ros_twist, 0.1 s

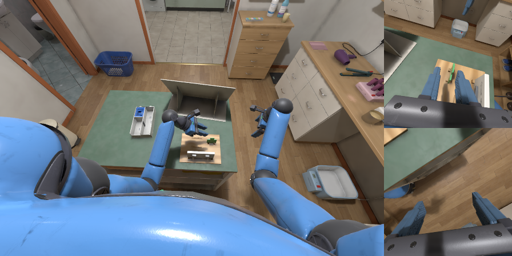R 577 -254 116, 13 9 -99, 98 -18 11, 94. L 485 29 128, 22 -73 -64, -96 -28 0, 32. Base. Camera 97 15 790, 51 11 -85, 22 -98 0

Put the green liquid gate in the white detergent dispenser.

right_twist: {linear: {x: 0.000, y: 0.000, z: 0.000}, angular: {x: 0.00, y: 0.00, z: 0.00}}
right_gripper: {position: 0.094}
left_twist: {linear: {x: -0.021, y: -0.086, z: 0.003}, angular: {x: 0.01, y: 0.00, z: -0.31}}
left_gripper: {position: 0.032}
cmd_vel: {linear: {x: 0.000, y: 0.000}, angular: {z: 0.00}}
